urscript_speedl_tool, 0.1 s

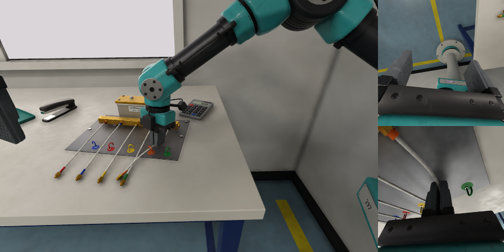R -99 357 507, -7 99 -12, 84 -1 -55, 3. L -196 97 112, 0 100 0, 38 0 92, 94. Camera 1243, 0 51 86, 100 1 0

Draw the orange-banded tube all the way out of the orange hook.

speedl(in_tool([-0.001, -0.001, 0.005, -0.01, 0.14, 0.00]), a=5) # right
rq_move(255) # right
speedl(in_tool([0.000, 0.000, 0.000, 0.00, 0.00, 0.00]), a=5) # left
rq_move(0) # left
